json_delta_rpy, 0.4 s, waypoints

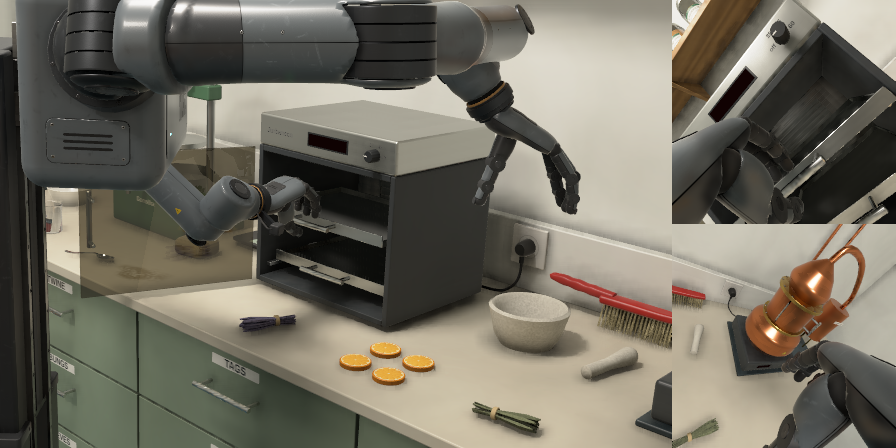R 603 52 370, 0 0 -100, 100 0 0, 96, tips 17 -13 122, 29 106 123, 6 107 125, -18 107 121. L 305 535 190, 34 59 -73, -51 -53 -67, 29, tips 17 -24 124, 26 -70 124, 6 -68 125, -15 -69 121. Camera 284 -1281 704, 4 96 -27, 100 -3 5

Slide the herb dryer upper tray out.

{"right": {"position": {"x": 0.0, "y": -0.4, "z": -0.4}}, "left": {"position": {"x": 3.9, "y": 7.8, "z": -10.7}, "rotation": {"roll": -0.1, "pitch": 0.1, "yaw": 0.0}, "grip": 0.17, "thumb": {"thumb_x": 0.0, "thumb_y": -6.1, "thumb_z": 0.0}, "index": {"index_x": -0.2, "index_y": 6.3, "index_z": 0.0}, "middle": {"middle_x": 0.0, "middle_y": 8.0, "middle_z": 0.0}, "ring": {"ring_x": 0.3, "ring_y": 8.0, "ring_z": 0.0}}}
